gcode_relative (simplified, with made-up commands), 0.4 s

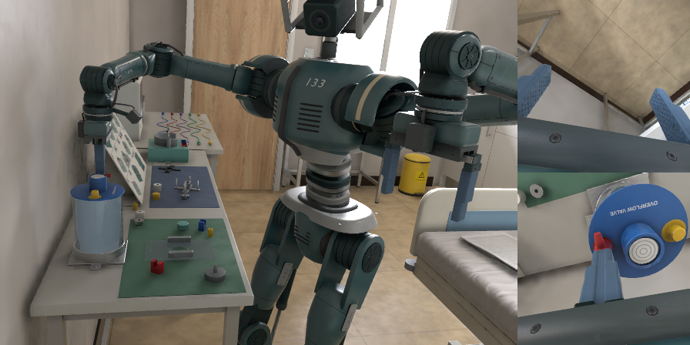R 530 -217 202, 0 0 -100, 45 89 0, 0. L 278 473 328, 1 1 -100, -1 100 1, 110. Base. Camera 861 818 544, -59 -75 -30, -80 60 8

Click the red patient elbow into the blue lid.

T1 G91 G1 X-8.4 Y-8.3 Z28.7 A-0.1 B0.1 C0.1 S0.0
